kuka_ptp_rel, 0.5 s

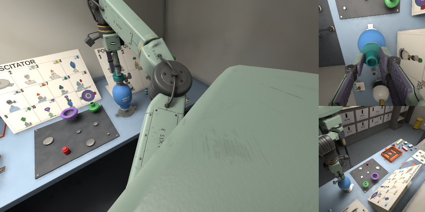R joints 75 110 -71 60 -81 116 -74, 660 -401 247, 1 0 -100, 90 -44 0, 30. Torso joints 585. Base. Camera 204 -69 515, 43 -61 -67, -82 -57 0

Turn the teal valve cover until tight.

PTP_REL {A1 -0.26, A2 0.75, A3 -1.43, A4 -0.98, A5 0.97, A6 -0.23, A7 -58.86}
